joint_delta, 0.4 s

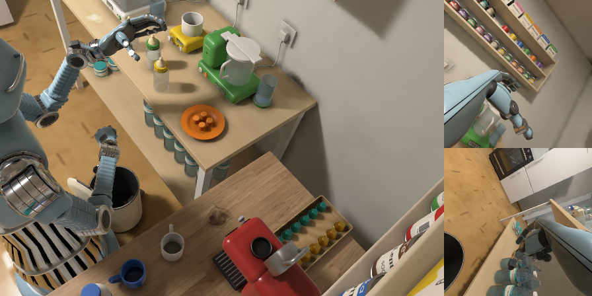R joints 19 7 -51 81 34 -34 -57, 390 183 665, 44 -2 -90, 2 100 -1, 27, tips 17 53 128, 16 125 128, 7 69 82, -9 63 71, -20 61 62. L joints 26 16 4 130 38 -39 67, 538 76 1243, 27 -96 2, -87 -25 -43, 108, tips 16 -23 126, 25 -155 127, 7 -155 127, -11 -156 122, -28 -156 103. Torso joints 392. Camera 89 -697 1994, 43 36 -83, 78 -62 13

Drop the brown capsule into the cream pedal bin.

R501496501502495496503501t499499500i500500500m500500500r500500500l501499501 L500500500500500499500500
